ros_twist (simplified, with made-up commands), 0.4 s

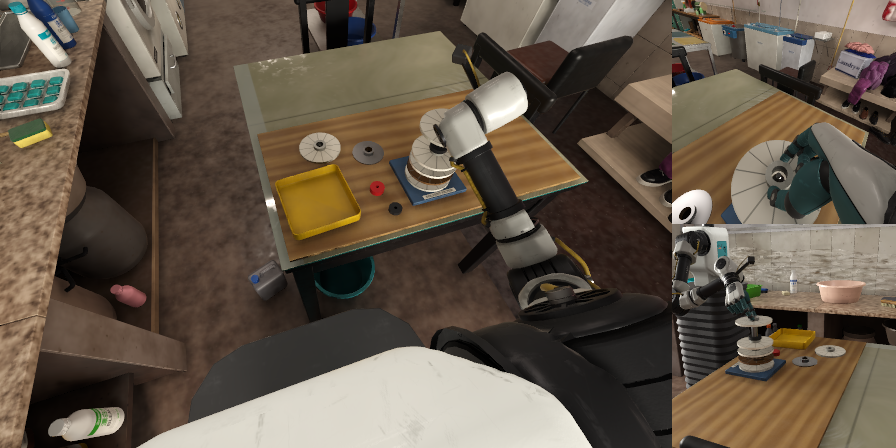R 509 -460 217, 47 17 -87, 33 -94 0, 20, tips 15 21 124, 15 69 125, 6 44 66, -9 40 59, -21 41 54. Base. Camera 69 -27 670, 48 -16 -86, -31 -95 1

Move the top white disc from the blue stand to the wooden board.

twist: {linear: {x: -0.002, y: -0.077, z: 0.093}, angular: {x: 0.00, y: 0.00, z: 0.00}}
gripper: {position: 0.005}
thumb: {thumb_x: 0.002, thumb_y: 0.017, thumb_z: -0.004}
index: {index_x: 0.002, index_y: -0.016, index_z: -0.005}
middle: {middle_x: 0.000, middle_y: 0.003, middle_z: -0.007}
ring: {ring_x: -0.002, ring_y: 0.001, ring_z: -0.003}
little: {little_x: -0.001, little_y: 0.003, little_z: -0.005}
cmd_vel: {linear: {x: 0.000, y: 0.000}, angular: {z: 0.000}}
